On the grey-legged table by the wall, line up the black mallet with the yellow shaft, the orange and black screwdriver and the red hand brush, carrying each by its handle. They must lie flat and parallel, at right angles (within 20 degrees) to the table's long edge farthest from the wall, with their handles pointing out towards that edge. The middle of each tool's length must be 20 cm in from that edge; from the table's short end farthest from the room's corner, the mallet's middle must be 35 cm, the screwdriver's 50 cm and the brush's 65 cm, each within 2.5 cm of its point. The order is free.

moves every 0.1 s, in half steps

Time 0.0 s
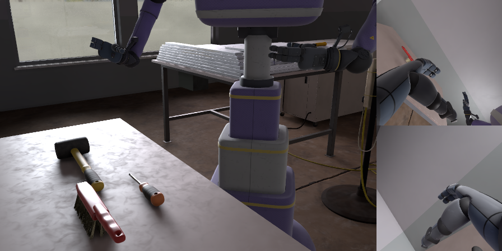C518 R430527567523489403407467482083t517489604i526592607m507592607e471480632 L567526502423486562564490576083t517511604i526408607m507408607e649481531

R502498501t500501500i500499500m500499500 L501498503
R502492482508500503500t500511501i500488500m500488500
R505486451519502507500
R506480432528504510500t500508501i500490500m500490500
R508478426532504512500t500504500
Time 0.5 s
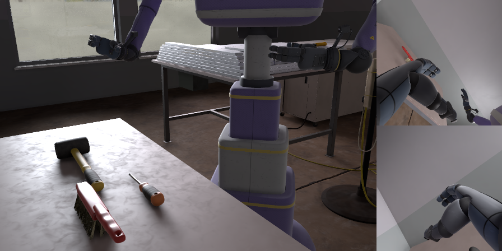C518 R431525555521505402409465479065t517499606i526580607m507580607e470477637 L567526502423486562564490576083t517511604i526408607m507408607e649481531

R508480431534504512500t500506501i500498500m500499500
R508482437536504511500t500511501i500494500m500497500
R507482441536504511500t500501500i500499500m500499500
R508482443536504511500t500497500
R507482445536504511500t500495499i500502500m500502500
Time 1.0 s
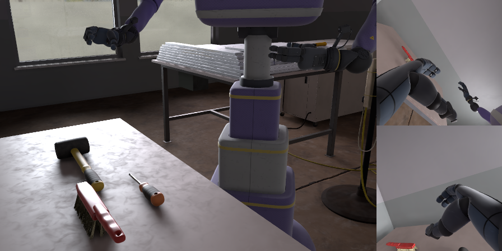C518 R433522538515539409412464470059t517503606i526578607m507578607e472476641 L567526502423486562564490576083t517511604i526408607m507408607e649481531

R507484447536504511500
R507486447536504511500
R508486450538504512500
R507486451539504510500
R507488451537504509500
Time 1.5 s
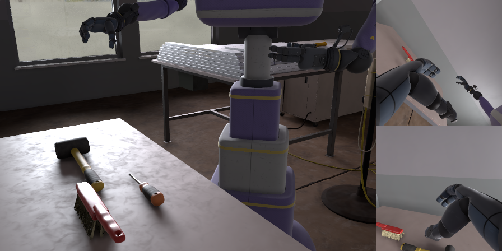C518 R434518523507569428414467461062t517502605i526579607m507579607e489487629 L567526502423485562564490576083t517511604i526408607m507408607e649481531

R507488451537504509500e535530421
R507488451537506509500e507520428
R508488450537506509500e483512434
R506486449537504509500e466504436
R504486448535504509500e451496435
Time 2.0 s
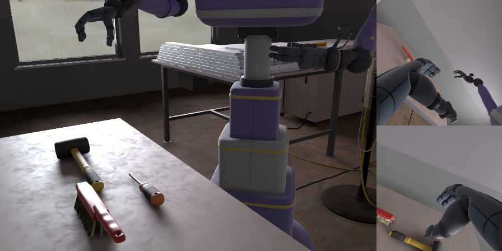C518 R436516509497590456415474454062t517502605i526579607m507579607e489492610 L567526502423486562564490576083t517511604i526408607m507408607e649481531

R505488446536504507500e449492428
R507488447538504507500e463492414
R507486445537504509500
R508486443537504509500
R510486442536504507500e484474398
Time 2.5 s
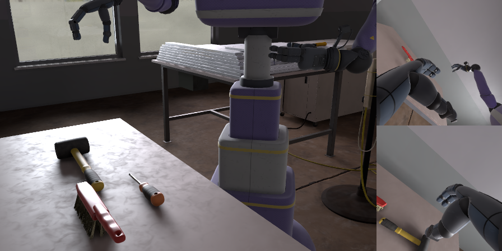C518 R437513494488599490415484450062t517502605i526579607m507579607e481490586 L567526502423485562564490576083t517511604i526408607m507408607e649481531

R510488438536504507500e471460398
R506488436538504507500e477450394
R506488436536502507500e488442393
R509488433530502505500e492434395
R507494439528502504500e502428401
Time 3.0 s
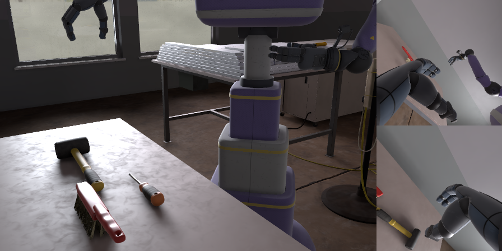C518 R438511477482596523414495450062t517502605i526579607m507579607e476476558 L567526502423485562564490576083t517511604i526408607m507408607e649481531

R503510456524502504500
R498526471518502502500
R497526486512502502500
R499512496506500502500
hold
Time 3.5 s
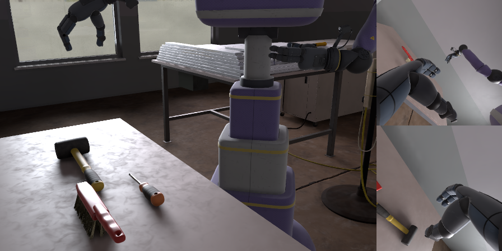C518 R437515471479591536413500451062t517502605i526579607m507579607e479462542 L567526502423485562564490576083t517511604i526408607m507408607e649481531

hold
hold
hold
R501496504
R502494507
hold
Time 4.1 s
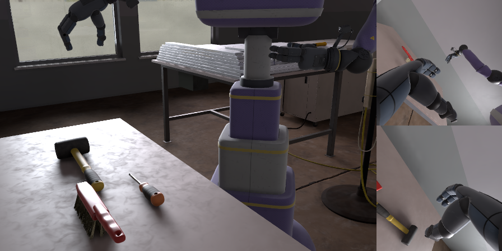C518 R437515471480591535413500451062t517502605i526579607m507579607e479463543 L567526502423485562564490576083t517511604i526408607m507408607e649481531

hold
hold
R499498502
R501504504 L499504502
R501512504e501512496 L501512503e497514497
R501520504e501524496 L501520503e501524496
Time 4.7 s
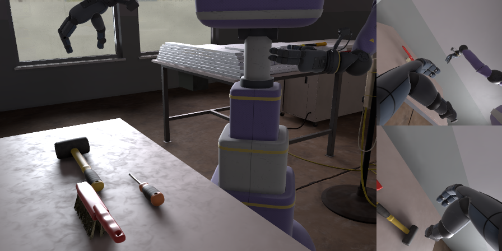C518 R437518472480591535413500451062t517502605i526579607m507579607e479464543 L567528502423486563564490576083t517511604i526408607m507408607e649482531

R501526503e501532496 L501528503e501532496
R501532503e503536497 L500532500e499536497
R501542503e504538495 L499540502e494542498
R501548503e503538492 L499548502e488544498
R499544502e502538494 L501546503e491544497
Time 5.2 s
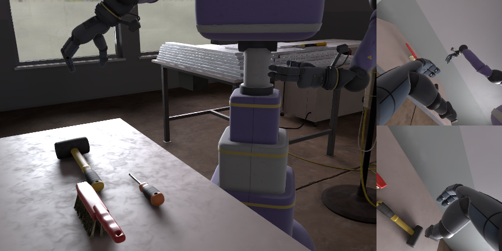C518 R437529471480591535413500451062t517502605i526579607m507579607e480475542 L567540502423485562564490576083t517511604i526408607m507408607e648492530

R499540504e501540496 L501542503e495542496
R501538504e501540498 L501540503e497540497
R501536504e501540498 L499534502e501538498
R501536504e501540496 L499536502e501540496
R501538503e501540496 L501540503e499540497
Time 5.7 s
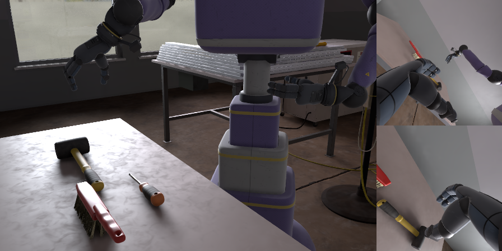C518 R437541471480591535413500451062t517502605i526579607m507579607e480487542 L567551502423486562564490576083t517511604i526408607m507408607e648503530

R501538503e499540497 L501538503e499540496
R501534504e499542497 L499534502e501540496
R499534504e499542497 L499534502e503540497
R499538502e499542496 L501538503e499542496
R501538503e501542496 L501538503e499540496
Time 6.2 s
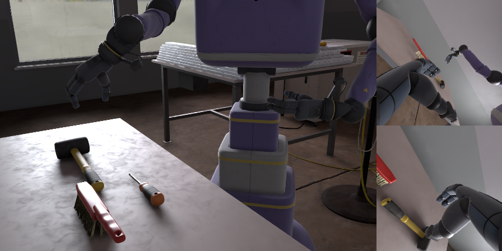C518 R437552471480591535413500451062t517502605i526579607m507579607e480499543 L567562502423485562564490576083t517511604i526408607m507408607e649515529

R501536503e501542498 L499536502e499540496
R501534503e499542497 L499536502e501540496
R499534504e499544497 L501536503e503540497
R501538504e501544496 L501538503e501540496
R501538503e501544496 L501538503e499540496
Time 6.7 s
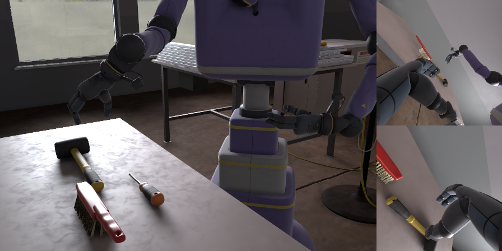C518 R437563472480591535413500451062t517502605i526579607m507579607e480512543 L567573502423485563564490576083t517511604i526408607m507408607e649525529

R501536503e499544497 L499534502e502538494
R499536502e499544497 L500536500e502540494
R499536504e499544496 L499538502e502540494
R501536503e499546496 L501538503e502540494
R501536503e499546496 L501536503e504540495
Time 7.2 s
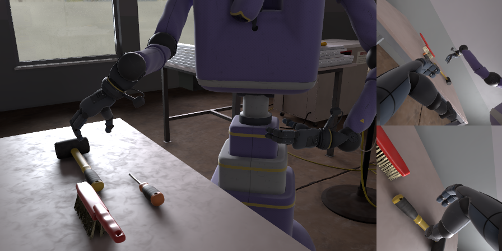C518 R437574471480591535413500451062t517502605i526579607m507579607e480526543 L567584502423486562564490576083t517511604i526408607m507408607e650536527

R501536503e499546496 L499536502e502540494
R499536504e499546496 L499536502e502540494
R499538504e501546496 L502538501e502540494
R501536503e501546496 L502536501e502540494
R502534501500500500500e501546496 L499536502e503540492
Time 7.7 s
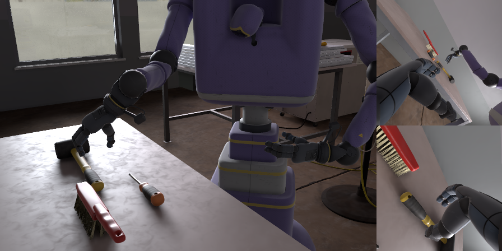C518 R437584472480591535413500451062t517502605i526579607m507579607e480539543 L567595502423485563564490576083t517511604i526408607m507408607e652547526

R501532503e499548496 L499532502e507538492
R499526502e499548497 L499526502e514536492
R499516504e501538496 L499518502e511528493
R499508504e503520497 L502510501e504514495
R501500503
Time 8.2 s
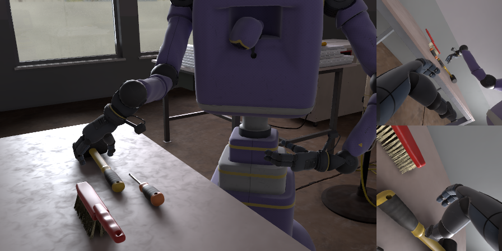C518 R437590472480591535413500451062t517502605i526579607m507579607e480551543 L567601502423486562564490576083t517511604i526408607m507408607e655555525

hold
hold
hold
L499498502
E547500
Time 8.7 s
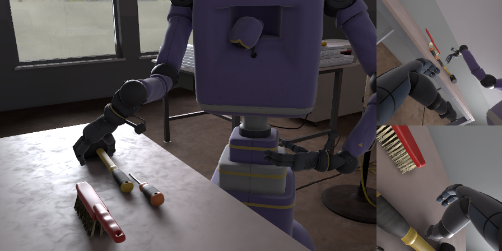C518 R437590472480591535413500451062t517502605i526579607m507579607e480551543 L567601502423485563564490576083t517511604i526408607m507408607e654555525

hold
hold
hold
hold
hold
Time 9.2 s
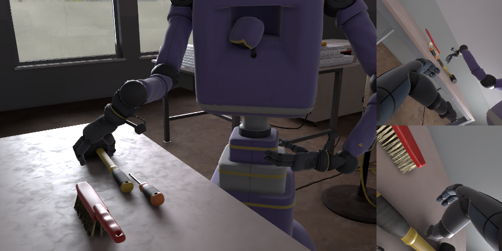C518 R437590472480591535413500451062t517502605i526579607m507579607e480551543 L567601502423485562564490576083t517511604i526408607m507408607e654555525

R536494493t500506500i500495500m500495500
R571492485
R578498484
R565506491t500504501m500499500
R538508498t500511500i500493499m500496500
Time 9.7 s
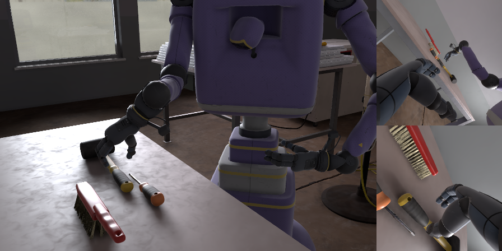C518 R453590468480591535413500451051t517508606i526574607m507574607e488551541 L567601502423485563564490576083t517511604i526408607m507408607e654555525

R512502502t500504500i500497500m500499500
Rt500498500i500499500m500499500
L499498502
Ri500501500m500501500
hold
R497498501
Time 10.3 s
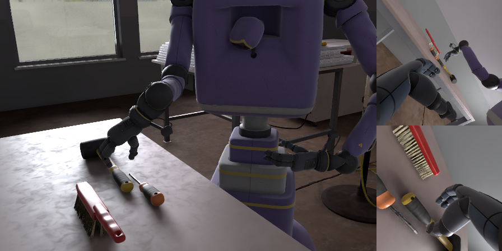C518 R454591468480591535413500451049t517508606i526573607m507573607e489551541 L567601502423485562564490576083t517511604i526408607m507408607e654555525

hold
hold
hold
R497520510t500504500i500495500m500495500
R492542518
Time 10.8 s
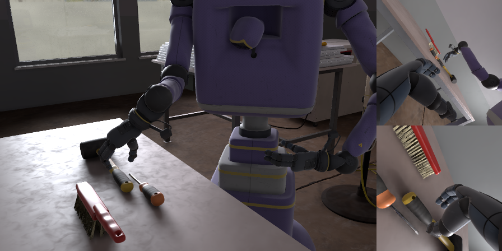C518 R453594469480591536413500451046t517509606i526571607m507571607e489551541 L567601502423485562564490576083t517511604i526408607m507408607e654555525

R490550522498502499500i500495500m500495500
R489546519t500504500i500495500m500495500
R492540518500500500500i500497500m500497500
R493528512t500504500
R496514507t500506499i500495499m500497499
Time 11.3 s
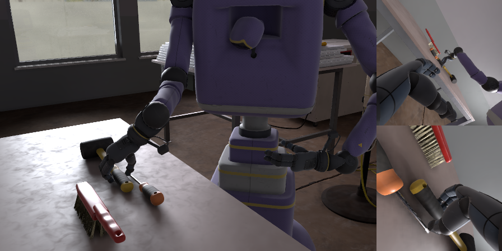C518 R451605473480591535413500451035t517514606i526565606m507565606e488554545 L567601502423485562564490576083t517511604i526408607m507408607e654555525

R500504504t500500499i500499500m500499500
Rt500500499i500501500m500501500
Rt500499500
Rt500504500i500496500m500496500
hold
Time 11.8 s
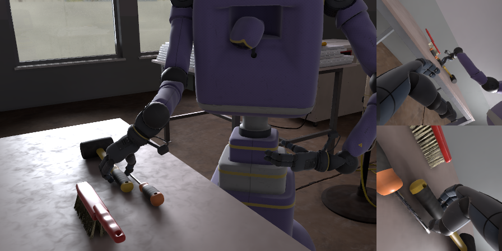C518 R451605473480592535413499451031t517517605i526563606m507563606e488554545 L567601502423485563564490576083t517511604i526408607m507408607e654555525

Rt500504500
Rt500503500i500501500m500496500
Rt500498500m500496500
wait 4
Rt500501500i500499500m500500501
Rt501512498i500493498m500496499
Rt502523494i500485495m500492498
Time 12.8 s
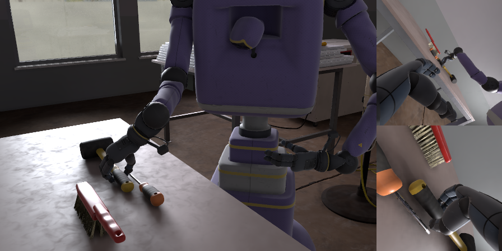C518 R451605473480592535413499451026t517519605i526561606m507561606e488554545 L567601502423485562564490576083t517511604i526408607m507408607e654555525

Rt503529491i500481493m500489497
Rt502526491i500481492m500490497
Rt503526491i500480492m500489497
hold
hold
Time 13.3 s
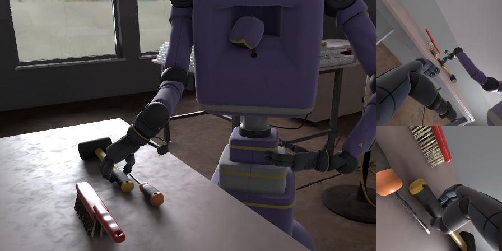C518 R451605473480592535413499451023t516522605i526560606m507560606e488554545 L567601502423485562564490576083t517511604i526408607m507408607e654555525

R499476506
R495448509500500500500e483504509
R489424515t503520494i500485495m500492498e471504516
R487416523i500486495m500493498e472504517
R483412530t502522493i500485494m500492498
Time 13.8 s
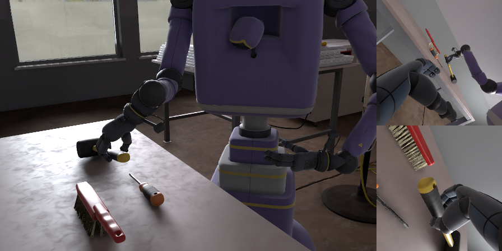C518 R448589476480592534413499451022t517522605i526559606m507559606e484555549 L567601502423486562564490576083t517511604i526408607m507408607e654555525

R479412537t503525491i500482493m500491497
R477416545t502525491i500481492m500490497
R474420550
R472424553
R471428551503502499500
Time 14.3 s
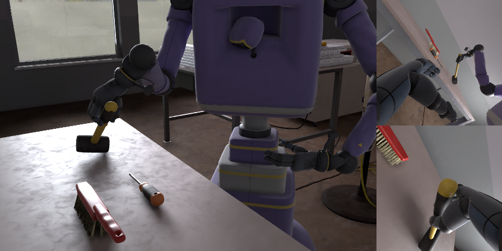C518 R442567489480592535413500451019t520523605i526558606m507558606e477557555 L567601502423485563564490576083t517511604i526408607m507408607e654555525

R480430535
R491434516
R499452506502500501500t495524491i500483493
hold
R499494502t493524491
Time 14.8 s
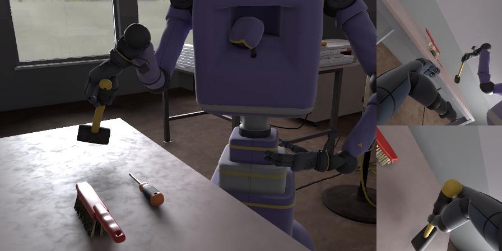C518 R440557493481592534413500451018t524524605i526557606m507557606e473555554 L567601502423485562564490576083t517511604i526408607m507408607e654555525

hold
R500496504503498502500t492524491
R495494513503490502500e500508512
R488494525502480501500e503516527
R485496531502470501500t491524491e504520537
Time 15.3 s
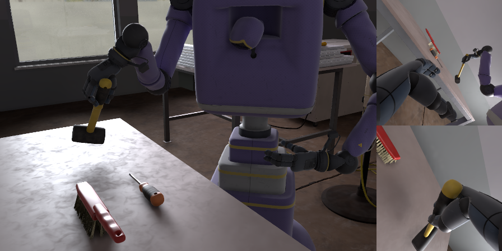C518 R438557496478592532419501442018t523524605i526557606m507557606e473557557 L567601502423486562564490576083t517511604i526408607m507408607e654555525

R482494531503466502500
R483494530503464502500
R485494526503464504500
R488496525503464504500
R488494525503466504500t492524490i500483492
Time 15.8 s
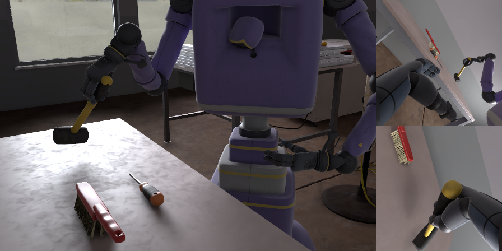C518 R433557503468592523443501418019t521523605i526558606m507558606e470560570 L567601502423485563564490576083t517511604i526408607m507408607e654555525

R486494524503466504500
R487494523503464504500e467496550
R489494524503464504500e466494552
R489494524503466504500e473494547
R489494524501466503500t492524490m501491496e479494546
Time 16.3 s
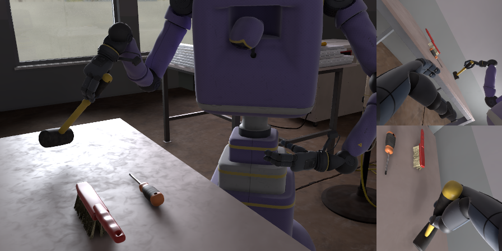C518 R429557509462592511473501404019t520523605i526558606m507558606e463560583 L567601502423486563564490576083t517511604i526408607m507408607e654555525

R487494523501464503500
R487494523500464504500
R487494523500464504500
R488496525500464504500
R488496525500466504500
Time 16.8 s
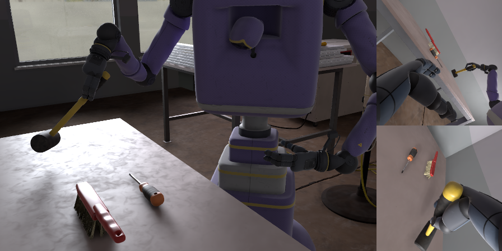C518 R426557514460592497507500400020t517523605i526558606m507559606e457557596 L567601502423486563564490576083t517511604i526408607m507408607e654555525

R487498527500466504500
R485498526500464504500
R483504530500464504500
R483508530498466503500
R486522524498474503500
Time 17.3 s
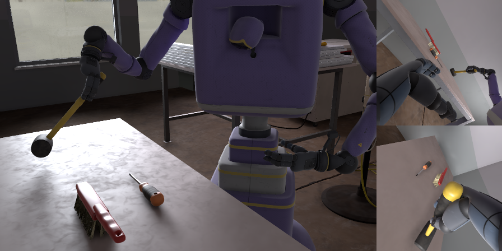C518 R421560521463592484539500408020t516523605i526559606m507559606e454552606 L567601502423486563564490576083t517511604i526408607m507408607e654555525

R494532519497484505500e514506515
R514538520499492506500
R534540521
R545546526498500503500
R548556529t498524491m501490496
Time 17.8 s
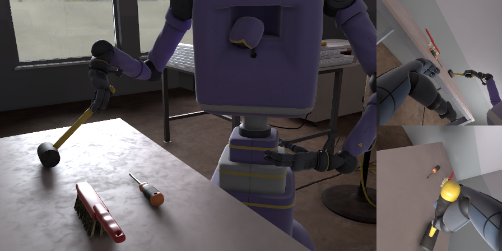C518 R427572527463591482544500410021t512523604i526559606m507559606e462556613 L567601502423486563564490576083t517511604i526408607m507408607e654555525

R543566529
R539572524e559516526
R534576521t502524491e554514519
R529576518e547510515
R522576515e537508507
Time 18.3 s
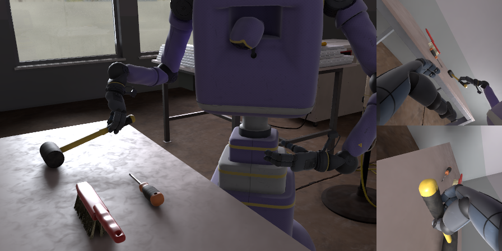C518 R437593532462591481544500410021t512522604i526558606m507558606e478560621 L567601502423485562564490576083t517511604i526408607m507408607e654555525

R516570512e530508501
R511556509t504526492e520506497
R508540507e510504494
R504520505e503502495
Rt505526491e497502494
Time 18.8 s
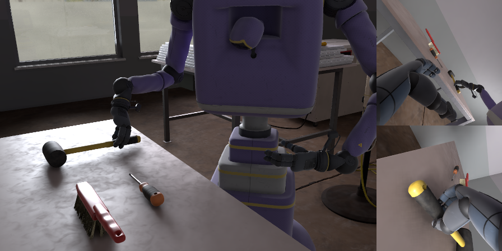C518 R439604533462590481544500410021t511522605i526558606m507558606e483561622 L567601502423486562564490576083t517511604i526408607m507408607e654555525

R501500503503500495500
Rt506526491
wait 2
Rt507526491
Rt504514497i500491497m500495499
Rt499500500i500500501m500499500
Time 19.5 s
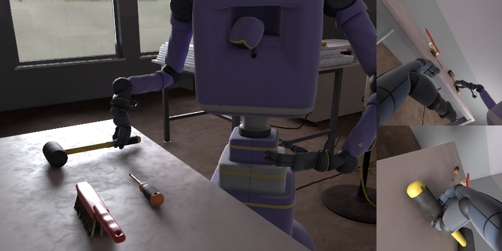C518 R439605534463591482544500410022t512521605i526558606m507558606e483561622 L567601502423485562564490576083t517511604i526408607m507408607e654555525

Rt500498500i500502500m500502500
Rt500496500i500504500m500504500
Rt502490500i500511500m500511500
Rt504487500i500514500m500513500
Rt504492500i500508500m500508500
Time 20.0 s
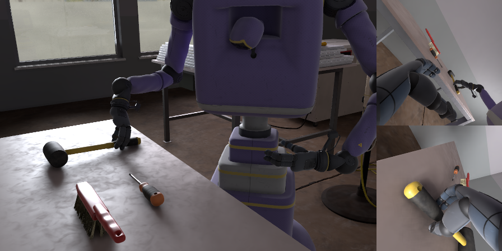C518 R439605534464592482544500410045t514510605i526570606m507570606e483561622 L567601502423485562564490576083t517511604i526408607m507408607e654555525

Rt503497500
hold
Rt501501500
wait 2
R510466499t500490500i500510500m500510500
R520434493498502499500
R529432468500512496500e511514469
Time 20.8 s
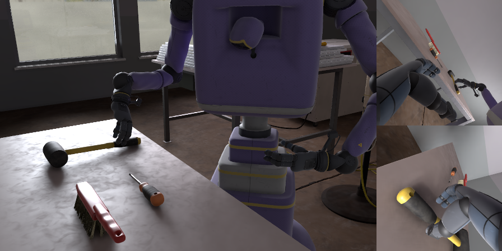C518 R441598533464592482543499410060t516503606i526578606m507578606e482561622 L567601502423486562564490576083t517511604i526408607m507408607e654555525

R538446441501522489500e518528436
R538462425501530487500e505526430
R533478425499532486500e504520431
R529486432499534486500e503516437
R529490436497534485500e497510443
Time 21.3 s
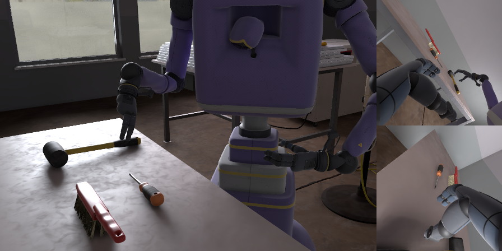C518 R451589514472596491517496402066t516499605i526581606m507581606e485567605 L567601502423485563564490576083t517511604i526408607m507408607e654555525

R527492440496534486500e494506450
R524492440494534485500e493504452
R523492444494534485500e494502453
R523490447494532485500e496502454
R524490449492532486500e498500455
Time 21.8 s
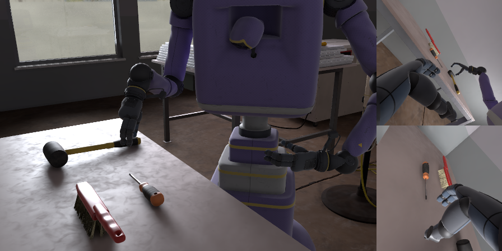C518 R458587498483598495485492401066t516499605i526581606m507581606e483568592 L567601502423486562564490576083t517511604i526408607m507408607e654555525

R522492448491534488500e498500455
R523492447491534488500e496498454
R523492447491534488500e497496452
R522492448491534488500e500494452
R525492448488534489500e500492452
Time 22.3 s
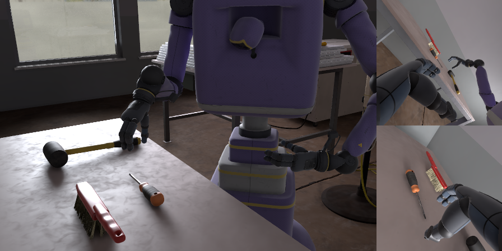C518 R464586483492599491453488412066t516499605i526581606m507581606e483567580 L567601502423485562564490576083t517511604i526408607m507408607e654555525

R526490446488532489500e501490450
R525490443487532490500e503488446
R526490441489534491500e504484440
R530492439489534491500e504480436
R532494431486534492500e503474430
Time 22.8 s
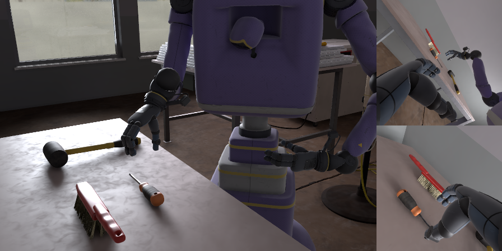C518 R472584466497598482427485433066t516499605i526581606m507581606e484563564 L567601502423485562564490576083t517511604i526408607m507408607e654555525

R532502426485532494500e501468425
R525520436487526495500e500468436
R516534452490520497500e499472449
R507524476e501482470
R501506494498504499500e501494489
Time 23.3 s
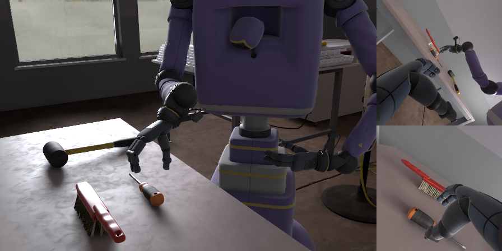C518 R477589451495596474414482451066t516499605i526581606m507581606e484556550 L567601502423485562564490576083t517511604i526408607m507408607e654555525

R501498503e499498497
hold
hold
R501520498t501507500i500493500m500493500
R502544492500498500500t501513500i500487500m500487500
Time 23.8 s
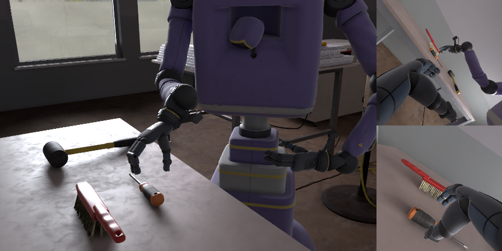C518 R477591451495596474414483452064t516500605i526580606m507580606e484556549 L567601502423485562564490576083t517511604i526408607m507408607e654555525

R502554488t500513500
R501552489t500505500i500497500m500499500
R500542491t500514499i500492499m500496500
R498528495t500502500i500497500m500498500
R499512497t501513498i500488498m500493499
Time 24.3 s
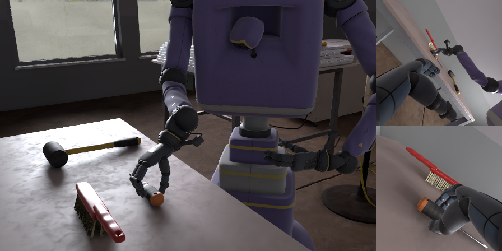C518 R477604447496596474414483451035t517517605i526568606m507568606e488554546 L567601502423485562564490576083t517511604i526408607m507408607e654555525

Rt500496500i500499500m500499500
Ri500501500m500501500
Rt500493501i500503501
Rt500502501i500496501m500496501
Rt500504500
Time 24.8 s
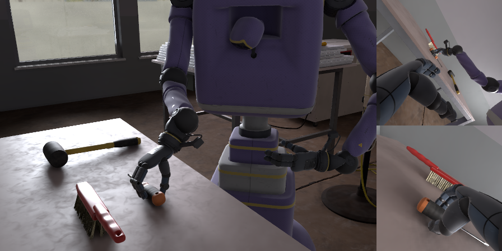C518 R477605447496596474414483451036t517515605i526566606m507566606e488554546 L567601502423485562564490576083t517511604i526408607m507408607e654555525

Rt500505500i500495500m500495500
Rt499500500i500499500m500494500
Rm500494500
Rt500510498i500492498m500496499
Rt502522495i500486495m500492498
